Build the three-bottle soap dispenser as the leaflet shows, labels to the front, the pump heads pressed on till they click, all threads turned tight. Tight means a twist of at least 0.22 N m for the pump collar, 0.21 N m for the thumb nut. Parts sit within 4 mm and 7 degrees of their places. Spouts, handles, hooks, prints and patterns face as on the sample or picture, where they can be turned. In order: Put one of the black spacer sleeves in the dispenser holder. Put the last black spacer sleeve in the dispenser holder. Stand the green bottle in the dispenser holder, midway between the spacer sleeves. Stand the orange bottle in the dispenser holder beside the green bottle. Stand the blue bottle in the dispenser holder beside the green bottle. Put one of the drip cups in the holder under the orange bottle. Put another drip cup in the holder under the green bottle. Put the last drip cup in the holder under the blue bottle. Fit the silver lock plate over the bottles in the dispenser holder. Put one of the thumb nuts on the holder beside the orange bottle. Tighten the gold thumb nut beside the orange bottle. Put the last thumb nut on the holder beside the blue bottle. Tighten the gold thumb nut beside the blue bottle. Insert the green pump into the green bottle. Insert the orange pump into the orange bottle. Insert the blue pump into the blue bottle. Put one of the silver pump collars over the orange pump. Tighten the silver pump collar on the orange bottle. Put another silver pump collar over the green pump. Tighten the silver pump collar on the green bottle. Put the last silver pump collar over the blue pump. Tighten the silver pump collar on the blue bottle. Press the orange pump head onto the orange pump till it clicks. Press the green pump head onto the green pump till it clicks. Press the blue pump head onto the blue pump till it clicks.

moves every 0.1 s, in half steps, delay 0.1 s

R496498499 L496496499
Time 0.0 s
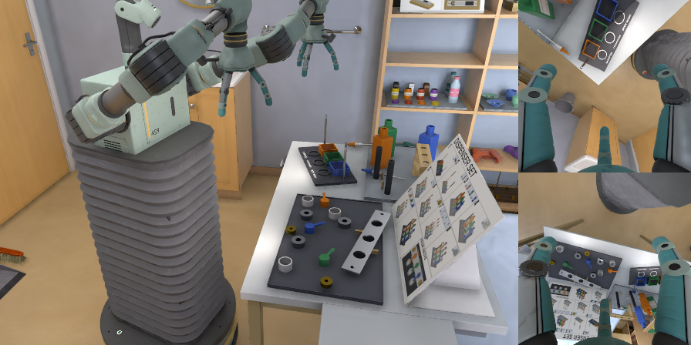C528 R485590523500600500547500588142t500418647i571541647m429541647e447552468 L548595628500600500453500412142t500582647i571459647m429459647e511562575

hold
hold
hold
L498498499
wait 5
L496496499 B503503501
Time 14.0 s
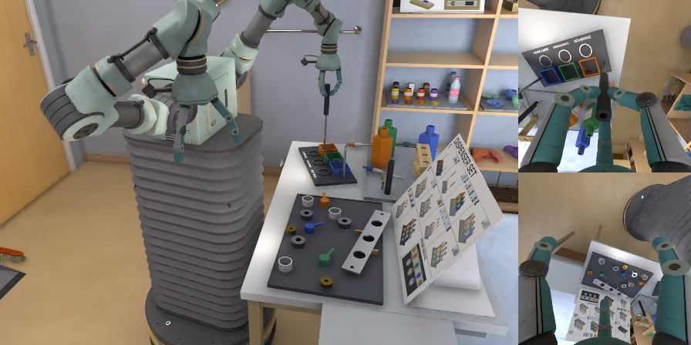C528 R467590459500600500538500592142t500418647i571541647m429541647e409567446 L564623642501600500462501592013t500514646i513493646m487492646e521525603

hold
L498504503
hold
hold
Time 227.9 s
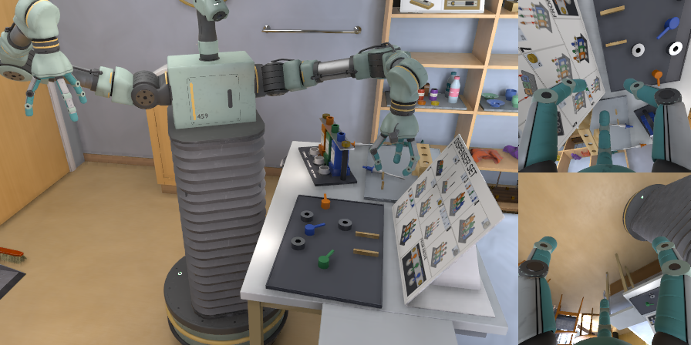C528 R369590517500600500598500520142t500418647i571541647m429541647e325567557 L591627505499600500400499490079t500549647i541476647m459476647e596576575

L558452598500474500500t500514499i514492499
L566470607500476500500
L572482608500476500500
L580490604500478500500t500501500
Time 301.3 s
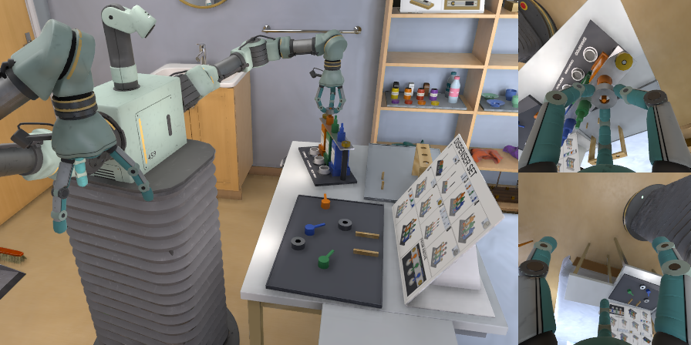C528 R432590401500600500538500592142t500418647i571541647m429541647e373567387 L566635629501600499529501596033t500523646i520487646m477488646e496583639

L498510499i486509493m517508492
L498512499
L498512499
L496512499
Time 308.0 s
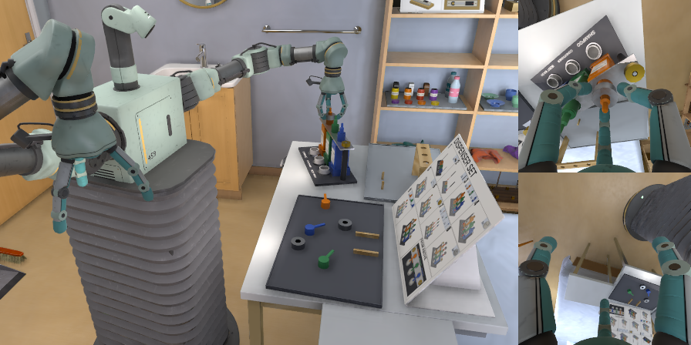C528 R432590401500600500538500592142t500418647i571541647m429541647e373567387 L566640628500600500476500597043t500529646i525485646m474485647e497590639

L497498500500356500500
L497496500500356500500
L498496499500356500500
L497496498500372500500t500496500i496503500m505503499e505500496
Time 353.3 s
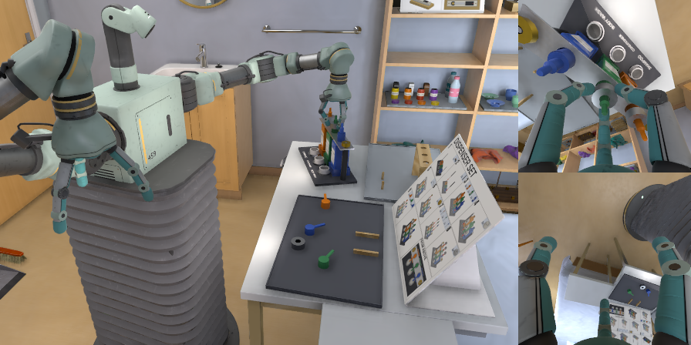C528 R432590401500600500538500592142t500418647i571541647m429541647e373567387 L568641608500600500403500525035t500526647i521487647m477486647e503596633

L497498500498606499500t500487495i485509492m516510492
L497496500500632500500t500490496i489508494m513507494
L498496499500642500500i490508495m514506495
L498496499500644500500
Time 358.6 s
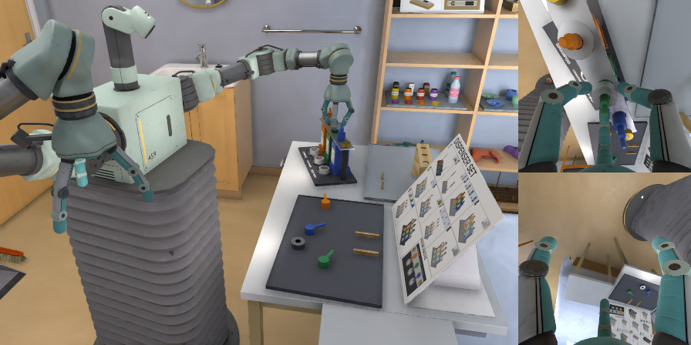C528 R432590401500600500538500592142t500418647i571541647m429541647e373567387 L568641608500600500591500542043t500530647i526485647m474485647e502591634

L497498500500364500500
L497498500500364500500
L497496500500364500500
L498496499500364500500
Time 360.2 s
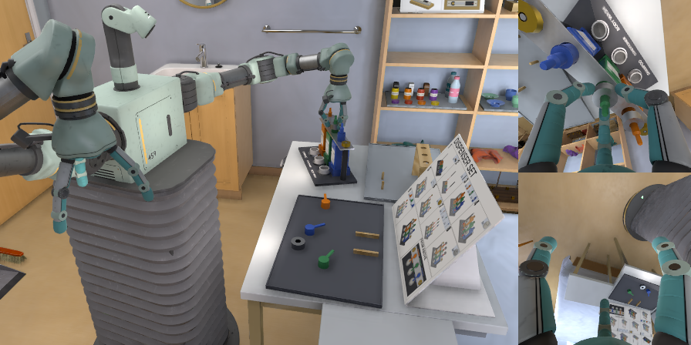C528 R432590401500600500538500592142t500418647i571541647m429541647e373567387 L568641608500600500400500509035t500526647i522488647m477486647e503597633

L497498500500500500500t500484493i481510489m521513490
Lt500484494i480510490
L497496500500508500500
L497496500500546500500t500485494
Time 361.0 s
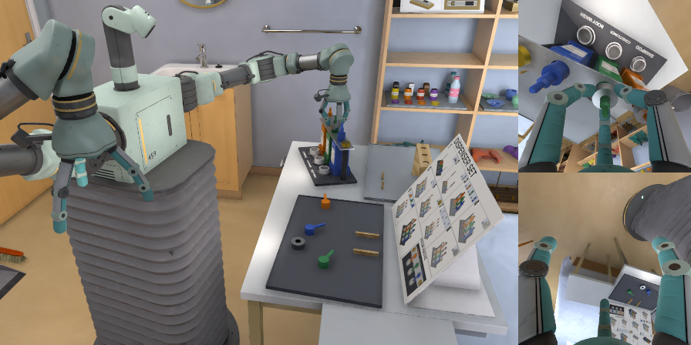C528 R432590401500600500538500592142t500418647i571541647m429541647e373567387 L568641608500600500422500563032t500524646i520489646m478488646e503595634

L496496502500642500500e498478499
L497496500500642500500
L497496500500642500500
L499496502500642500500
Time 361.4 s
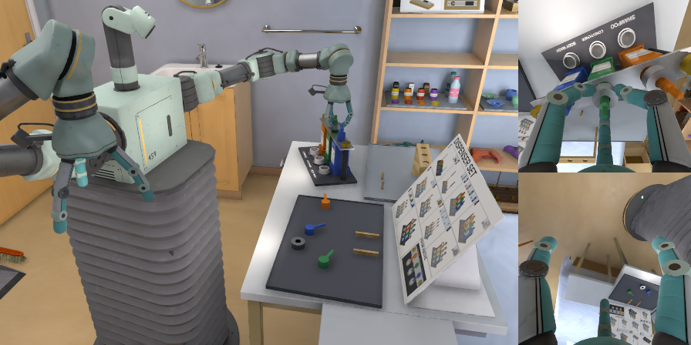C528 R432590401500600500538500592142t500418647i571541647m429541647e373567387 L567642608500600500493500600032t500524646i520489646m478488646e502592634

L499496502500642500500
L499496502500642500500
L499496502500642500500
L499496502500642500500
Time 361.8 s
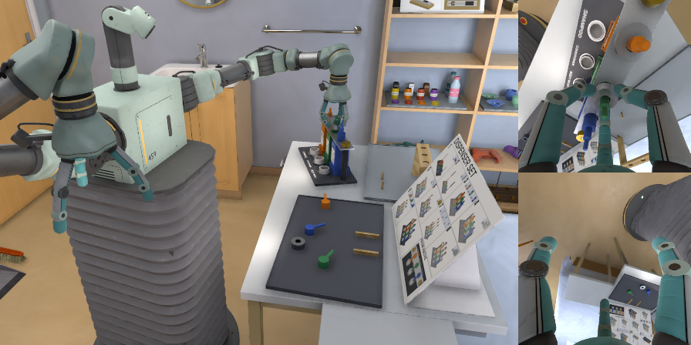C528 R432590401500600500538500592142t500418647i571541647m429541647e373567387 L568642609500600500568500573032t500524646i520489646m478488646e502591634

L499496502500636500500
L498496499501614498500
L498496499501588498500
L498496499500568500500
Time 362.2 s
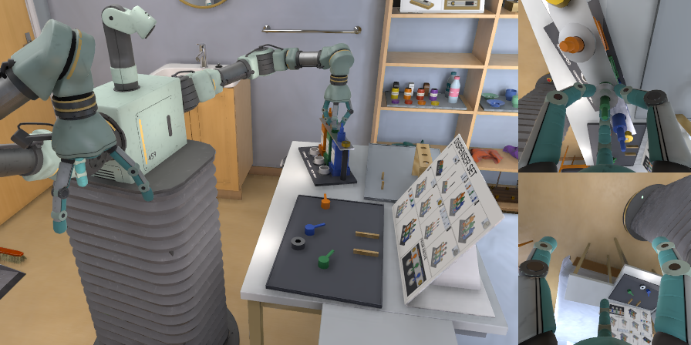C528 R432590401500600500538500592142t500418647i571541647m429541647e373567387 L568642609500600500599500512032t500524646i520489646m478488646e502589634

L497496500500560500500
L498496499500558500500
L498496499498558499500
L498496499500558500500
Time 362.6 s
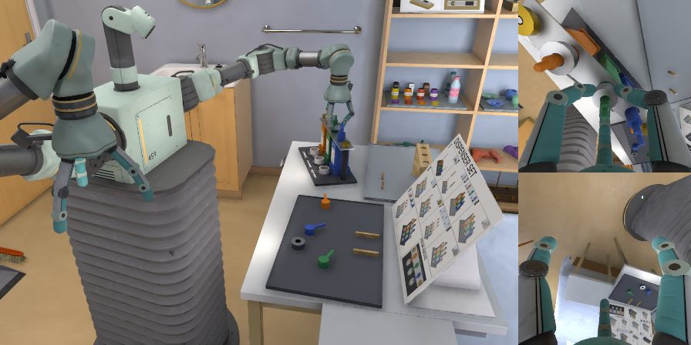C528 R432590401500600500538500592142t500418647i571541647m429541647e373567387 L568642609500600500597500478032t500524646i520488646m478488646e502589634

L498496499500558500500
L498496499501556498500t500485493i483511491m521510490
L498496499500556497500
L498496499498556499500
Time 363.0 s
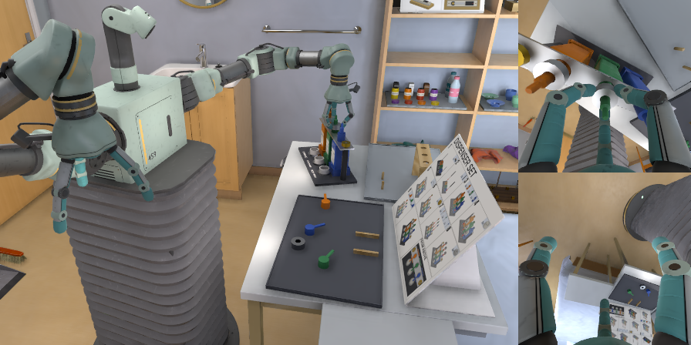C528 R432590401500600500538500592142t500418647i571541647m429541647e373567387 L568642609500600500585500447032t500524646i520489646m479487646e502588634

L497496500500558500500
L498496499500558500500t500483492i480512489m523513488
L498496499500558500500t500481491i478514487m525514486
L498496499500558500500t500479490i477517485m529514484
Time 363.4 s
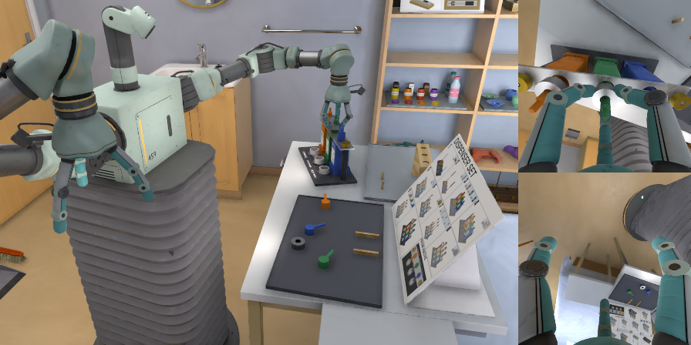C528 R432590401500600500538500592142t500418647i571541647m429541647e373567387 L568642609500600500563500422031t500524646i518487646m477490646e502588633

L497496498500556500500m530512484
L497496498498546499500i479520486m531510484
L497496498498534499500i481521486m532508484
L497496500500496500500
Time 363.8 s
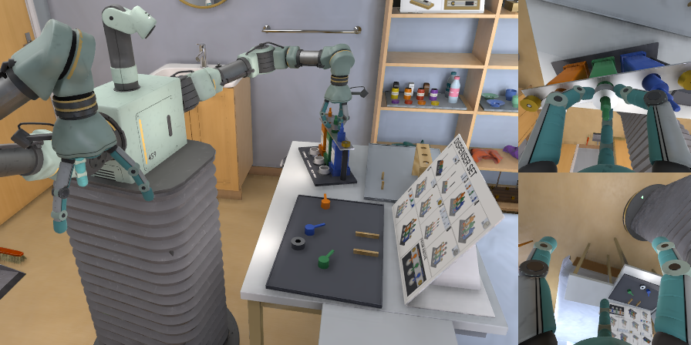C528 R432590401500600500538500592142t500418647i571541647m429541647e373567387 L568642609500600500540500408032t500524646i516485646m476492646e502587633

Lt499479490i482524486m533506484
hold
hold
hold
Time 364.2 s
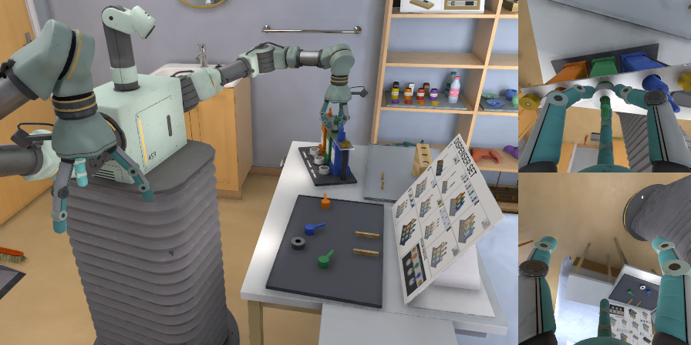C528 R432590401500600500538500592142t500418647i571541647m429541647e373567387 L568642609499600500546500411032t500524646i518486646m477490646e503587633

Lt499483492i482518488m527508487
Lt500493498i494508497m511502497
Lt500501500i501500500m499500500
L498496499500500500500t500502500i502499500m499499500
Lt500503500i503499500m498498500
L497494500t500503500i503499500m498498500
L497480500t500502500
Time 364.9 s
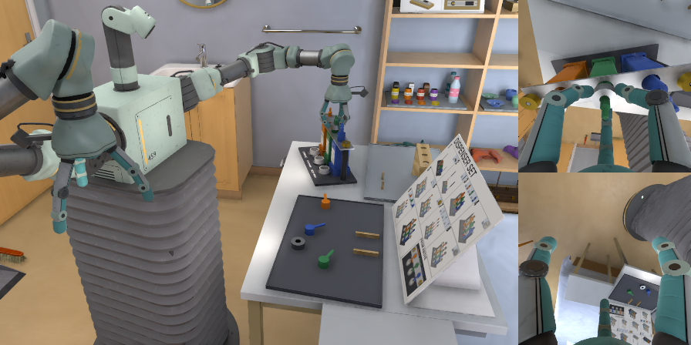C528 R432590401500600500538500592142t500418647i571541647m429541647e373567387 L568642608499600500546500411038t500527646i521484647m474489647e503587633

L497458500i503499500
L497426498500496500500t500501500i503501500m501498500
L493404493500488500500m501498500
L487410471501474498500i502502500m501498500
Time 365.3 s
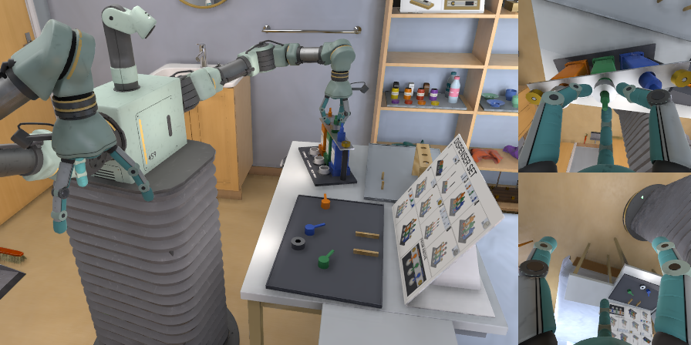C528 R432590401500600500538500592142t500418647i571541647m429541647e373567387 L568634608499600500547500412042t500528646i524484647m473487647e503583632

L476434444501462498500t500504500i504499500m498497500
L465468411500456500500t500505500i504499500m497497500
L454494389500456500500t500504500
L450516373500462500500
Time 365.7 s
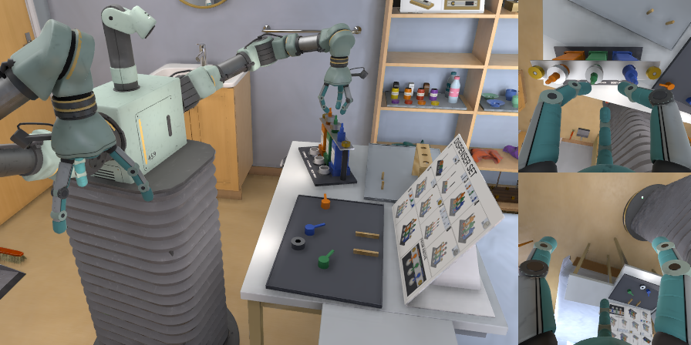C528 R432590401500600500538500592142t500418647i571541647m429541647e373567387 L565624598500600500564500424048t500533647i527484647m472484647e504580630

L448528369500466500500i501500500
L448538369500468500500
L450542371499466502500
L450546371497464500500
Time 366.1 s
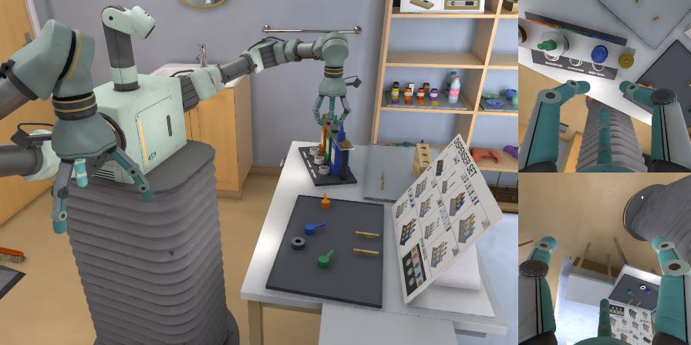C528 R432590401500600500538500592142t500418647i571541647m429541647e373567387 L557629576500600501578501438050t500533647i529484647m471484647e509583625

L452546372497464500500
L450546373498464499500
L450546373500462500500
L449546372500462500500
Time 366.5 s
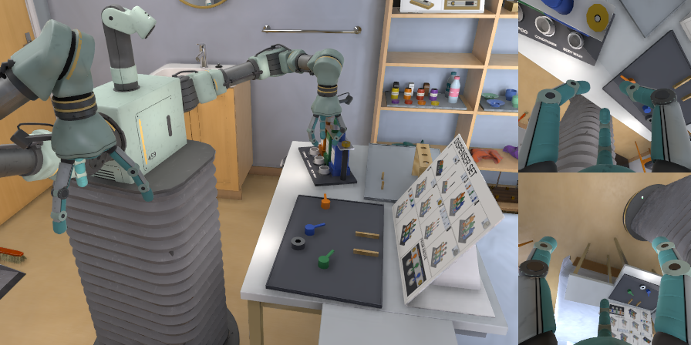C528 R432590401500600500538500592142t500418647i571541647m429541647e373567387 L549637555500600501589500455050t500533647i529484647m471484647e517588614

L449546372500462500500
L452546372498462499500
L450546373498462499500
L450546373497464500500
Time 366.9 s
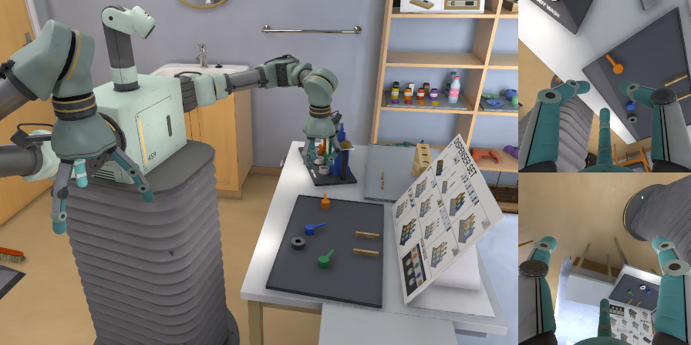C528 R432590400500600500538500592142t500418647i571541647m429541647e373567387 L541646533500600501597500476050t500533647i529484647m471484647e524594598

L450546373497466500500
L450548373499470502500
L452548375500472500500
L451552376500472500500
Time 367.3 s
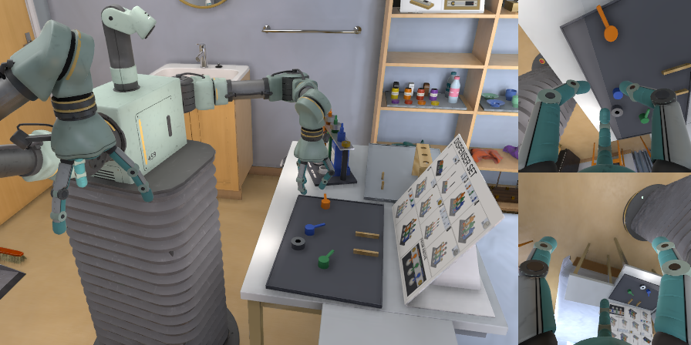C528 R432590400500600500538500592142t500418647i571541647m429541647e373567387 L533654511500600501600500495050t500533647i529484647m471484647e528602578

L454554379498468499500
L456560390498462499500
L463562404498460499500
L474552437498464499500
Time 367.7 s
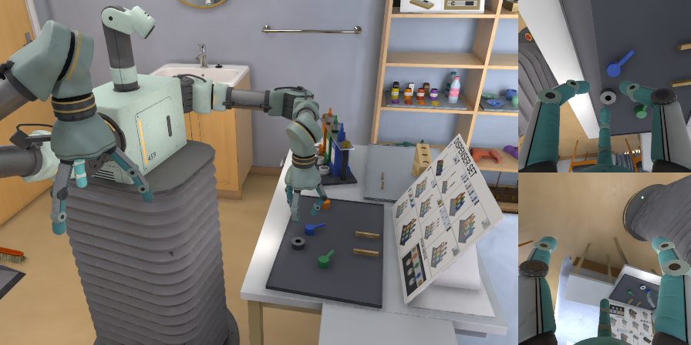C528 R432590400500600500538500592142t500418647i571541647m429541647e373567387 L526664490500600501599500514050t500533647i529484647m471484647e527610558

L486536465498472499500
L494518488
hold
hold
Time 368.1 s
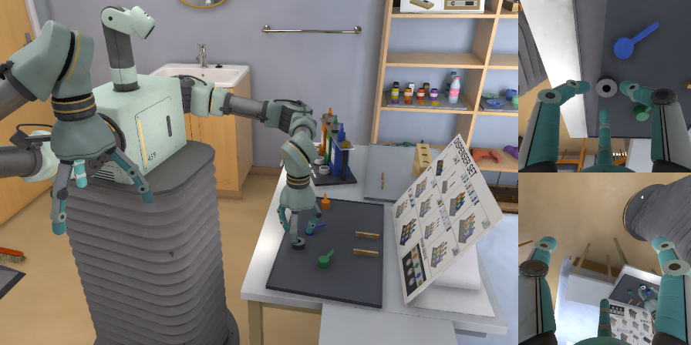C528 R432590400500600500538500592142t500418647i571541647m429541647e373567387 L523670484500600500596500529050t500533647i529484647m471484647e526615554

hold
L498496503500500500500
hold
L500504503500498500500
L506518502
L506530502t500495500i495503500m505503500
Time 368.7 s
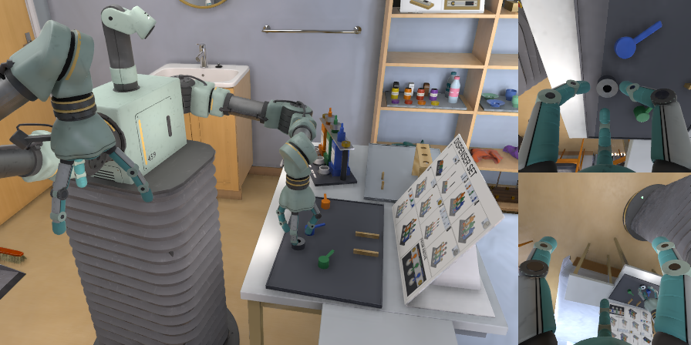C528 R432590400500600500538500592142t500418647i571541647m429541647e373567387 L523671484500600500595500530050t500533647i529484647m471484647e526615554

L504538501500498500500
L500532503t500495500m506503500
Lt500495500i495503500m506503500
Lt500495500i495503500m506503500
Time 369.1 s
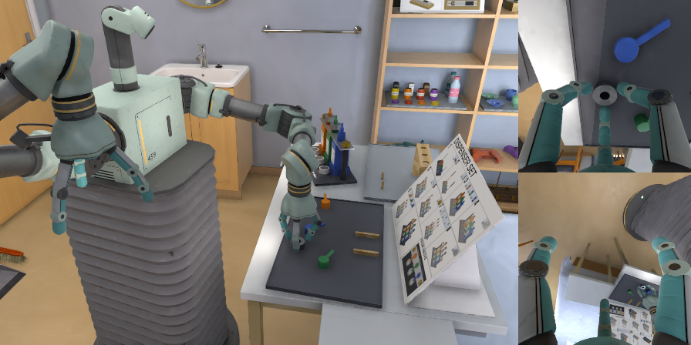C528 R432590400500600500538500592142t500418647i571541647m429541647e373567387 L524677484500600501595500531040t500528646i524486647m476486647e525619554

Lt500495500m506503499
Lt500498499i497502498m504502498
Lt500493497i490505495m511506495
Lt500489495i484509492m516509492
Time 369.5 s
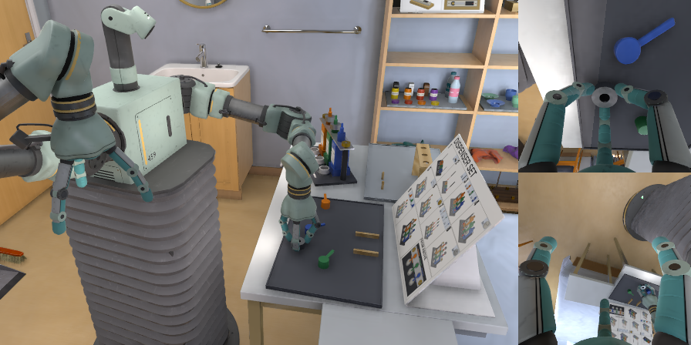C528 R432590400500600500538500592142t500418647i571541647m429541647e373567387 L524677484500600500595500531034t500526647i522487647m479488647e525619554

Lt500487495i483509492m517510492
L499498502
hold
L500498503
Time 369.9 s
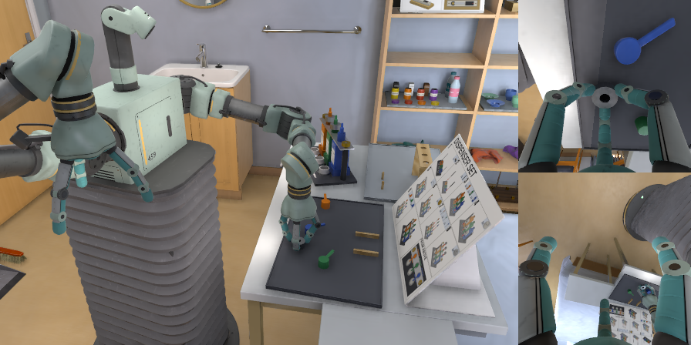C528 R432590400500600500538500592142t500418647i571541647m429541647e373567387 L524677484500600500595500531032t500525646i521488646m479489647e525619554

hold
L499498504
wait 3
L499484504500492500500
L503466512500482500500
L516442539498460499500
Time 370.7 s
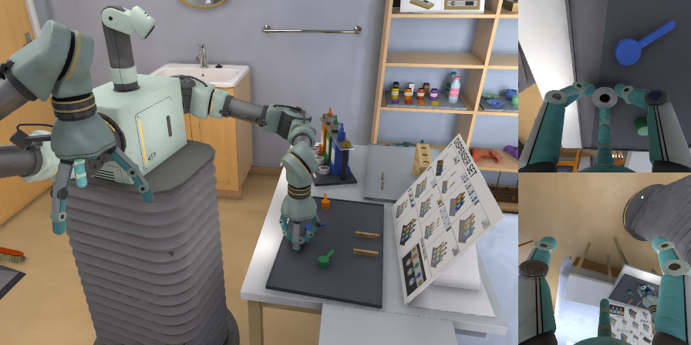C528 R432590400500600500538500592142t500418647i571541647m429541647e373567387 L524675484500600501594500534032t500525646i521488646m479489647e525618554

L530426571498444499500
L544422600500438500500
L548424615500444500500
L551430621500454500500
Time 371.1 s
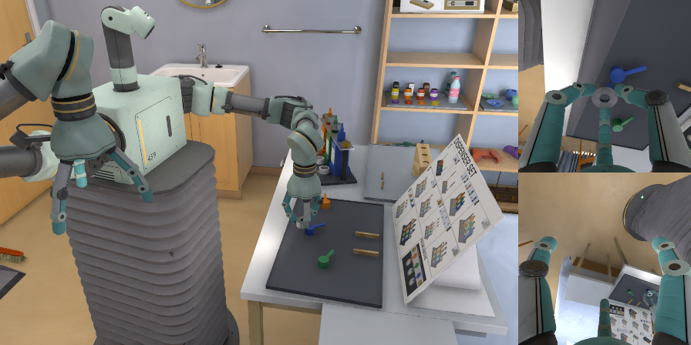C528 R432590400500600500538500592142t500418647i571541647m429541647e373567387 L530663498500600500578500562032t500525646i521488646m479489647e528612568

L552436623500460500500
L553438624502458501500e493470606
L552440626502456501500
L552440626502450501500
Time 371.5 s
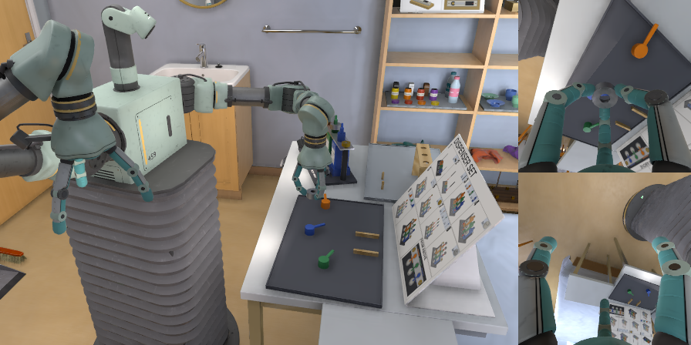C528 R432590400500600500538500592142t500418647i571541647m429541647e373567387 L539653518500600500560500580032t500525646i521488646m479489647e527607587

L554442627500448500500
L554442627500446500500
L554442627500446500500
L553442624500446500500
